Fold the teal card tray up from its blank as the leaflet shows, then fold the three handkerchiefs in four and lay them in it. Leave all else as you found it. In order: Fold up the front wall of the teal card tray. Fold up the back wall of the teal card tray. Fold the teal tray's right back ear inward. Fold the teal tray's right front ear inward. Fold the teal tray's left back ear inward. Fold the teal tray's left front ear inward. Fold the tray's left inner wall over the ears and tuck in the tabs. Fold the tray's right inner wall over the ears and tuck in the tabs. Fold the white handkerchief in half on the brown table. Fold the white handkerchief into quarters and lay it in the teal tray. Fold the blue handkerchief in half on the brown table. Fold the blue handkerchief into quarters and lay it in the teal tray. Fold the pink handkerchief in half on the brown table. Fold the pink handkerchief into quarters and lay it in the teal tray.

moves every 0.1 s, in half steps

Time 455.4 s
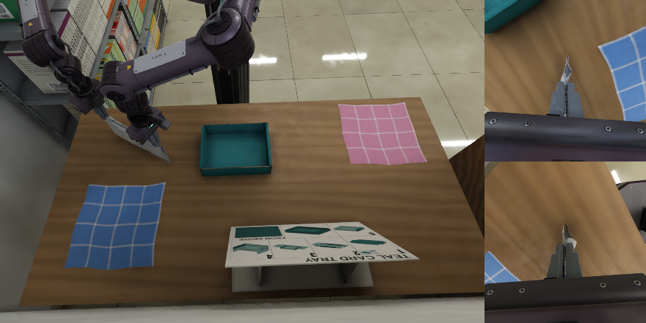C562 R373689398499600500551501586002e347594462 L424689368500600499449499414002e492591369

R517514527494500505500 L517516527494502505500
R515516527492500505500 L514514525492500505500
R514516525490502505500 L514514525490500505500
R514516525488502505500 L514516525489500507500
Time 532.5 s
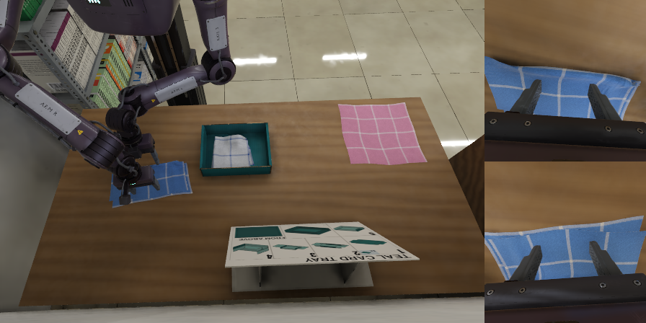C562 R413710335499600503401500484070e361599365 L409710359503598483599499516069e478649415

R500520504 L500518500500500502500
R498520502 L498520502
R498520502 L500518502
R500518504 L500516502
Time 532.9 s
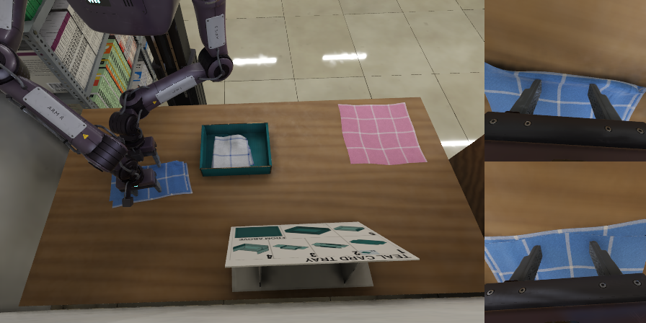C562 R413714335499600504401500484070e363602366 L409714359502599483599500516069e476649419

R500514504 L500514502
R498510502 L500510500
R498508502 L500506500
hold
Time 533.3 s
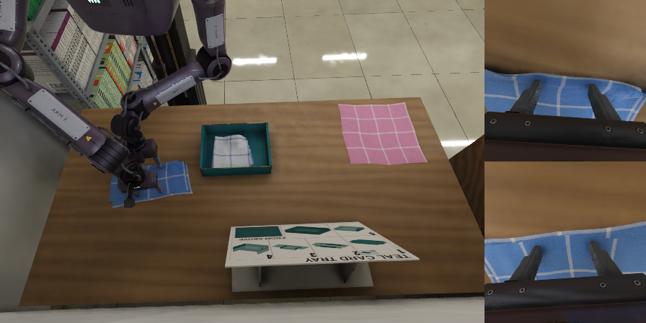C562 R413717335499600504401500484070e364604367 L409717358503599483599500516069e475649420

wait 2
L500500502
R500500502 L500502502
R500502502 L500504502
R500502502 L500506500
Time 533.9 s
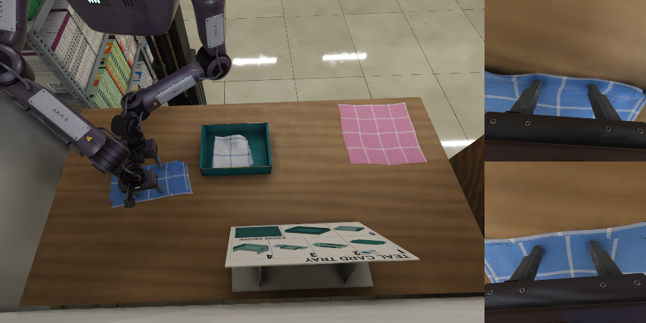C562 R413718335499600504401500484070e364604367 L409718358502598483599500516069e474649421

R500502502 L500506500
L500506502
R500500502500500500490 L502506502500500500490
R500502502 L502506502500500500490
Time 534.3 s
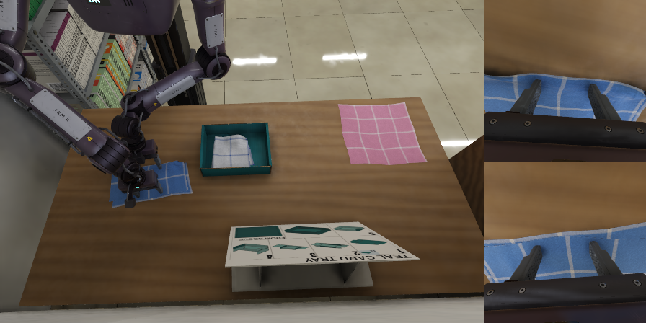C562 R413718335499600503401500484070e364604367 L409718358502598483599500516069e474649421

L502506502500500500490
R500502502
hold
L500504502
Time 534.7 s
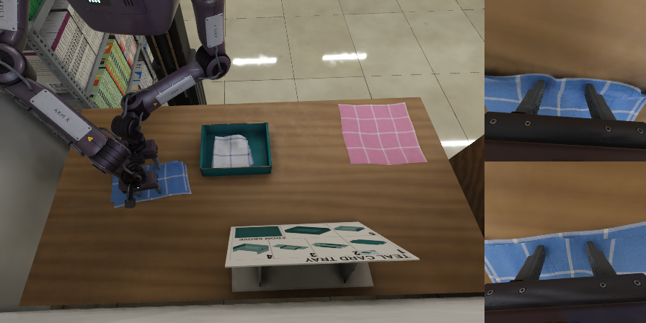C562 R413718335500600503401500484060e365604367 L409718358502598483599500516060e474649421

R498504502500500500490 L500504502500500500490
R498504502500500500490 L502504502500500500490
R498502502 L502506502500500500503
hold
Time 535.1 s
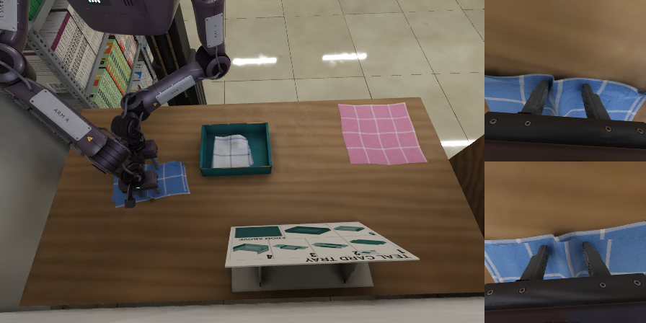C562 R413718335500600503401500484051e364604367 L409718358502598483599500516050e474649421

R498502502500500500490 L502506502500500500492
R498502502500500500490 L502504502500500500490
R498504502500500500490
L502506502
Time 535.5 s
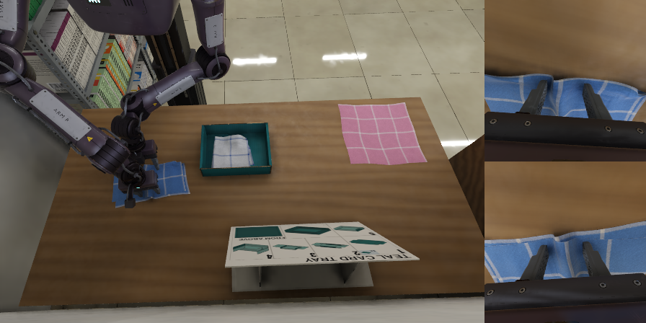C562 R413718335500600503401500484051e364604367 L409718358502599483599500516050e474649421

R498502502
R498502502500500500503
R498502502500500500492 L502504502500500500490
L502504502500500500490
R500504504 L502506502500500500490
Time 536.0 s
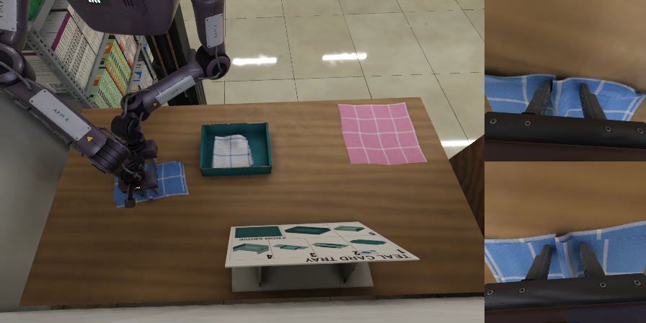C562 R413718335500600503401500484044e364604367 L409718358502599483599500516043e474649421

R500504504500500500490
R498502502 L502504502
hold
R498504502502500500490 L502506502500500500490
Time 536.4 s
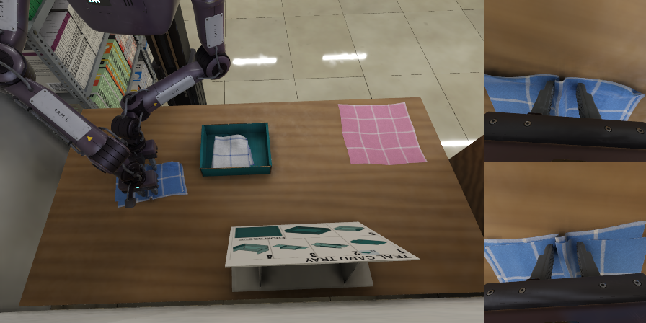C562 R413718335500600503401500484033e364604367 L409718358502599483599500516033e474649421

R498504502500500500490 L502506502500500500490
R498502502500500500490 L502504502500500500503
hold
R498504502 L502506502
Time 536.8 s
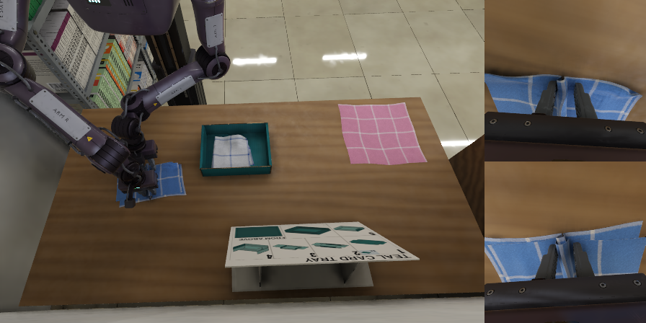C562 R413718335500600503401500484023e364604367 L409718358502599483599501516026e473649421

R498504504500500502503
R498504502500500502492 L502506502500500500490
R500502502500500500490
R500504502500500500490
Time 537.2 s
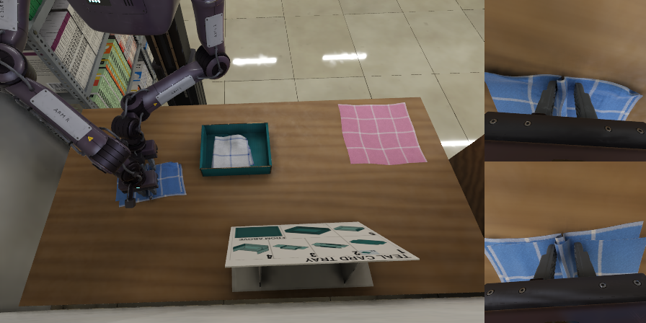C562 R413718335499600503401500484026e364604367 L409718358502599483599501516026e473649421

hold
hold
R498502504
R498502504502500500492 L502506502500500498492
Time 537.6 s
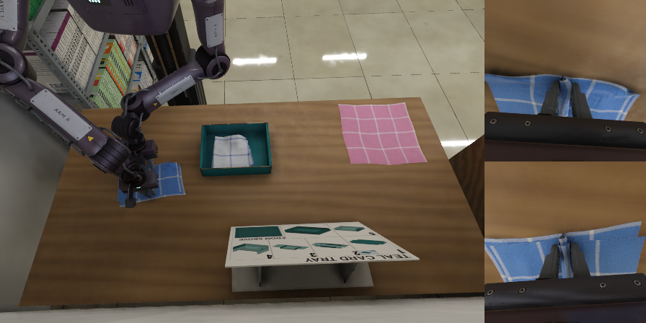C562 R413718335499600503401500484016e364604367 L409718358502599483599501516017e473649421

R498504502
R498504502500500500500 L502506504
hold
hold
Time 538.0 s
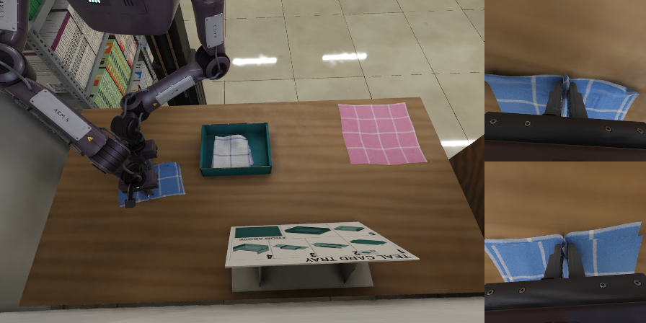C562 R413718335500600503401500484007e364604367 L409718358503599483599500516009e473649421

hold
R498502502500500500495 L502506504500502500495
R498504502 L502506504500502500495
L502508502500500500500
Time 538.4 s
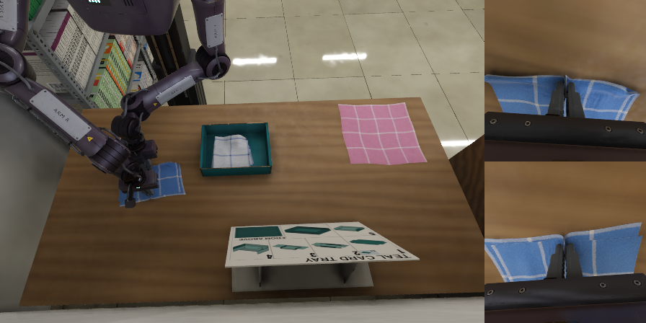C562 R413718335500600503401500484003e364604367 L409718358502598483599501515003e474649421

hold
hold
L502506504
L502506504500500498490
hold
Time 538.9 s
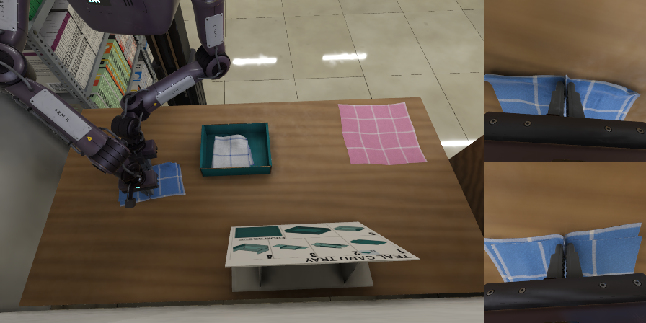C562 R413718335500600503401500484003e364604367 L409718358502598483599500516003e474649421

L504508504
hold
R498502502
hold
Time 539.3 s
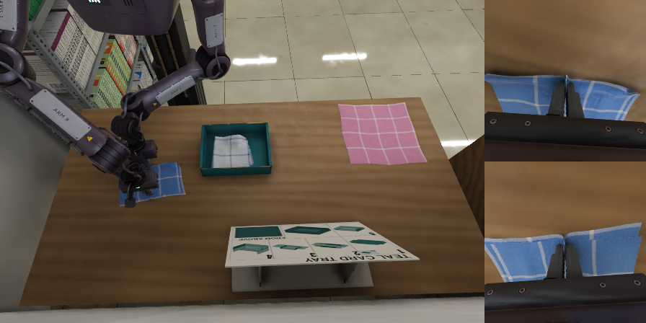C562 R413718335500600503401500484003e364604367 L409718358502598482599500516003e474649421

R498504502
hold
L502506504
hold
L504508504
hold
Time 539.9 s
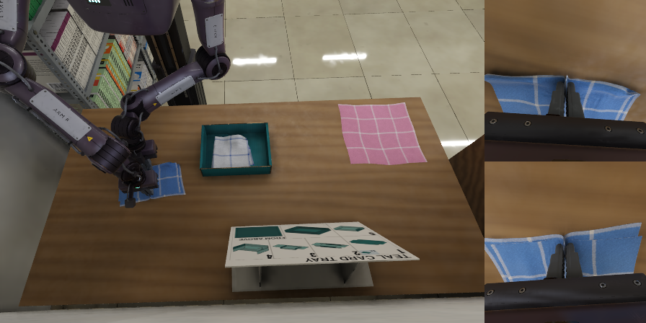C562 R413718335500600503401500484003e364604367 L409718358502598482599500516003e474649421

hold
R498486500 L504490504
R496466500502502502500 L506470503
R498450500 L502452502502500500500
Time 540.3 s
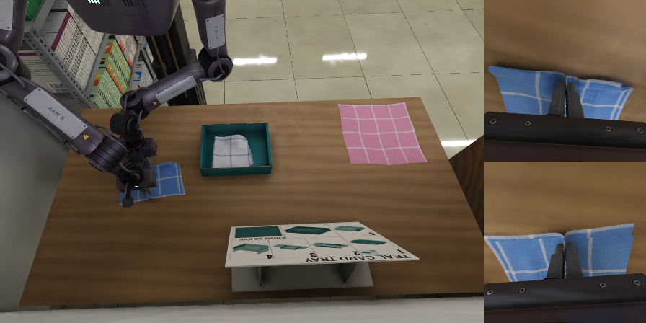C562 R412714335499600504401500484003e363603366 L409714358503598483599500516003e476649419

R500444502 L500444504
R500442502 L500442504
R498442502 L500442502
R500442502 L500444502
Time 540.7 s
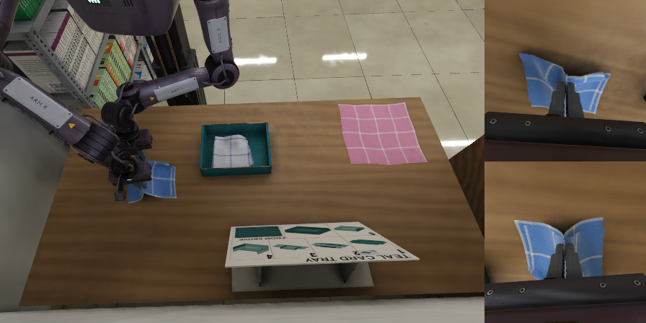C562 R412701335499600504401500484003e358596364 L409701358503599483599500516003e481648410

R500446502 L500446502
R498448502 L498446502
R494448501500502500500 L496448502
R486450503500504500500 L488452505500502500500
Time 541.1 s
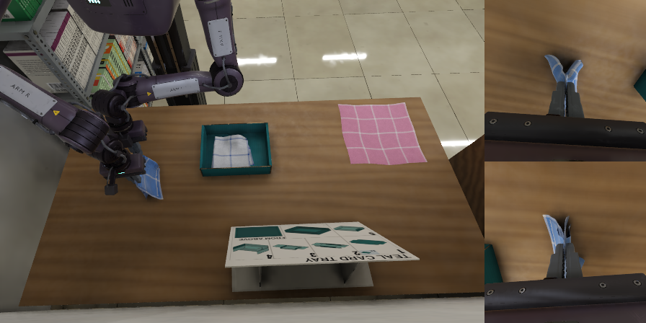C562 R412689335499600504401500485003e354589363 L409689358503599483599500515003e485646400

R476454504500504500500 L480454506500506500500
R464456505500506500500 L469456507500508500500
R454460506500510500500 L461458508500508500500
R448462507500512498500 L457462508500510500500
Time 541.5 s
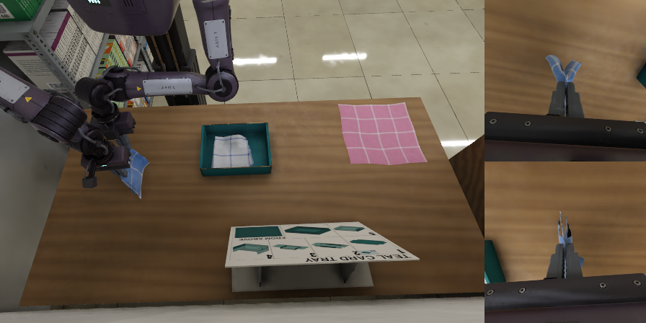C562 R403680336500600504400500491003e344584364 L402680359502599483600500509003e482643392

R442466507500510500500e449468513 L451464511500512500500
R440468508500512500500e457448510 L449468511500512500500
R441470510500512500500e455446514 L451470509500512500500
R441474510500512500500e456462520 L453474508500512500500e473500494
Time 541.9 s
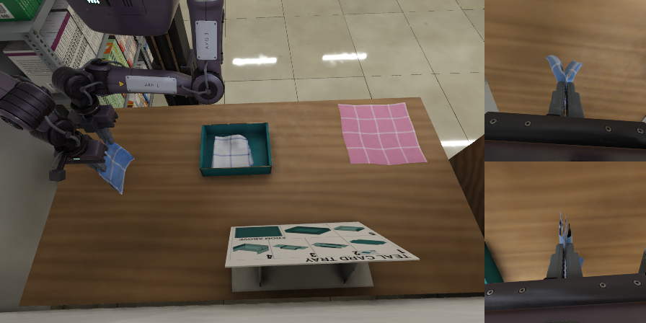C562 R390673338500600504400500500003e333575368 L390673361500598483600500500003e472642389

R444478507500512500500 L455476508500512500500e455494494
R450482507500510500500 L459482508502510500500e457492496
R458486506500508502500 L465486507500510500500
R468490505500508502500 L476490506500508500500
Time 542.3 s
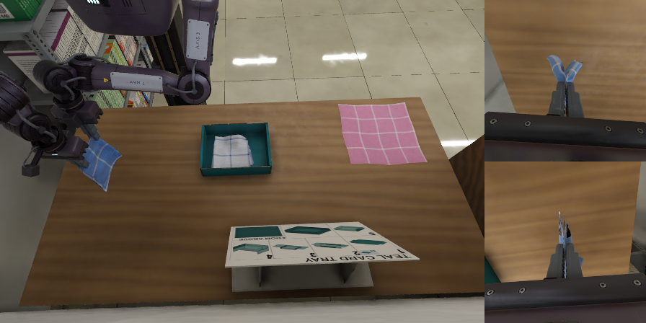C562 R379670339500600504400500508003e324571373 L381670362500599483600499492003e463640388

R482492504 L486492503
R492494503500502500500 L494496503500502502500
R498498502 L498498504
hold
